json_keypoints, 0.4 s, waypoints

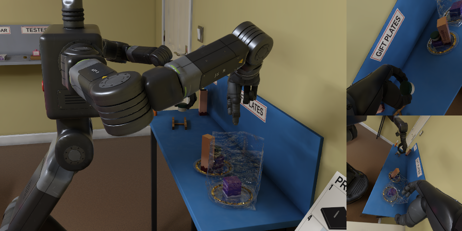R 384 -359 341, 1 -1 -100, 30 95 0, 56, tips 15 11 125, 24 82 125, 6 82 126, -10 40 66, -22 39 59. L 399 234 179, -1 21 -98, -94 34 9, 34, tips 15 -22 124, 23 -71 125, 7 -71 125, -10 -42 57, -22 -42 52. Base. Camera 33 -1186 648, 21 92 -33, 98 -22 1
{"right": {"points": [382.6, -358.0, 460.7, 372.3, -395.2, 340.9, 395.2, -322.8, 340.5], "thumb": [15.1, 11.0, 124.5], "index": [23.6, 82.0, 125.5], "middle": [6.2, 81.9, 125.7], "ring": [-10.0, 40.2, 66.0], "little": [-21.6, 39.5, 59.3]}, "left": {"points": [400.7, 208.4, 296.1, 374.0, 243.2, 181.3, 424.4, 224.7, 176.6], "thumb": [15.2, -22.2, 124.2], "index": [23.4, -71.3, 125.2], "middle": [6.5, -71.1, 125.1], "ring": [-10.0, -41.6, 57.5], "little": [-21.8, -41.6, 52.2]}, "base": [0.0, 0.0, 0.000]}

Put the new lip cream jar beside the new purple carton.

{"right": {"points": [382.7, -362.5, 462.0, 370.1, -398.0, 342.0, 395.8, -326.6, 342.1], "thumb": [15.1, 11.1, 124.5], "index": [23.6, 82.2, 125.5], "middle": [6.2, 81.7, 125.7], "ring": [-10.0, 40.2, 66.2], "little": [-21.4, 39.5, 59.3]}, "left": {"points": [350.6, 66.4, 342.3, 344.0, 103.9, 226.8, 373.0, 78.0, 223.3], "thumb": [14.2, -29.2, 123.2], "index": [23.4, -67.3, 124.2], "middle": [6.5, -67.6, 124.2], "ring": [-10.0, -42.6, 57.5], "little": [-21.0, -40.8, 52.8]}, "base": [0.0, 0.2, 0.000]}
